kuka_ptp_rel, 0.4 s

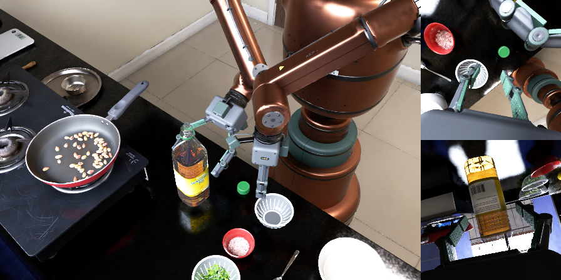R joints 125 34 -121 102 -141 58 -56, 738 -38 137, 90 4 -43, -4 100 0, 124. L joints 129 38 -129 91 136 -55 168, 650 121 92, 0 0 -100, -87 -50 0, 58. Torso joints 341. Camera 1183 440 924, -49 -46 -74, -66 75 -3

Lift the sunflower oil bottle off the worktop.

R: PTP_REL {A1 -0.43, A2 -0.86, A3 -0.98, A4 -2.57, A5 -0.03, A6 -1.94, A7 -0.13}
L: PTP_REL {A1 0.11, A2 0.03, A3 0.03, A4 -0.01, A5 0.04, A6 -0.11, A7 0.01}
SET_torso({t1 -1.0})
